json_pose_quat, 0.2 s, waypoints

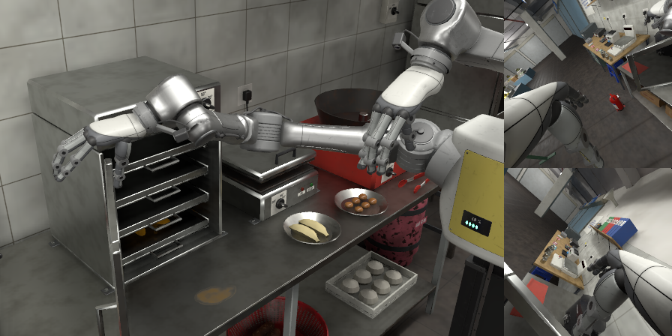R 789 -555 1285, 38 -21 -90, 88 -23 42, 104, tips 9 -10 133, 25 112 135, 7 113 135, -11 113 131. L 479 -97 1404, 0 0 -100, -100 0 0, 104, tips 9 10 133, 25 -112 135, 7 -113 135, -11 -113 131. Camera 1238 331 1787, -64 -63 -45, -71 70 2
{"right": {"position": [0.789, -0.555, 1.285], "rotation": [0.204, 0.778, 0.587, 0.090], "gripper": 0.104, "thumb": [0.009, -0.010, 0.133], "index": [0.025, 0.112, 0.135], "middle": [0.007, 0.113, 0.135], "ring": [-0.011, 0.113, 0.131]}, "left": {"position": [0.479, -0.097, 1.404], "rotation": [0.000, -0.708, 0.707, 0.001], "gripper": 0.104, "thumb": [0.009, 0.010, 0.133], "index": [0.025, -0.112, 0.135], "middle": [0.007, -0.113, 0.135], "ring": [-0.011, -0.113, 0.131]}}

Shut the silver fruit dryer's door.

{"right": {"position": [0.825, -0.576, 1.271], "rotation": [0.191, 0.790, 0.572, 0.112], "thumb": [0.008, -0.010, 0.133]}, "left": {"rotation": [0.000, -0.707, 0.707, 0.002]}}
